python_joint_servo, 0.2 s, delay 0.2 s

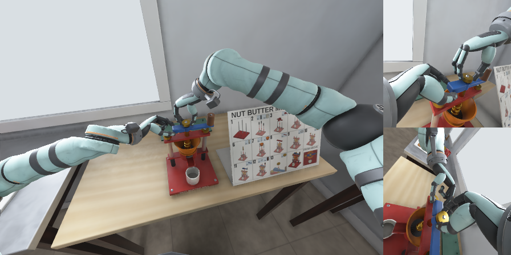R joints 100 33 -61 84 121 -79 15, 492 86 1091, -1 0 -100, 19 98 0, 22, tips 12 18 104, 18 54 106, 3 53 105. L joints 41 73 -27 136 55 -51 123, 475 129 1065, 21 -83 -52, -98 -19 -10, 12, tips 13 -23 104, 13 -57 105, 5 -38 52. Torso joints 230. Base. Head 8 33. Camera 157 14 1362, 75 11 -66, 13 -99 -2
right.servo_j([1.740, 0.575, -1.057, 1.462, 2.118, -1.382, 0.270])
right.gripper.move(0.022)
right.move_thumb(0.012, 0.018, 0.104)
right.move_index(0.018, 0.054, 0.106)
right.move_middle(0.003, 0.053, 0.105)
left.servo_j([0.711, 1.271, -0.479, 2.375, 0.960, -0.884, 2.152])
left.gripper.move(0.012)
left.move_thumb(0.013, -0.023, 0.104)
left.move_index(0.013, -0.057, 0.105)
left.move_middle(0.005, -0.038, 0.052)
torso.move(0.230)
base.move(0.000, 0.000, 0.000)
head.move(0.136, 0.573)

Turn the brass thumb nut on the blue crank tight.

right.servo_j([1.817, 0.635, -1.170, 1.596, 1.906, -1.293, 0.721])
right.gripper.move(0.006)
right.move_thumb(0.016, 0.051, 0.091)
right.move_index(0.017, 0.029, 0.095)
right.move_middle(0.004, 0.040, 0.100)
left.servo_j([0.713, 1.270, -0.481, 2.374, 0.961, -0.884, 2.150])
left.gripper.move(0.000)
left.move_thumb(0.012, -0.031, 0.102)
left.move_index(0.014, -0.047, 0.103)
left.move_middle(0.005, -0.037, 0.053)
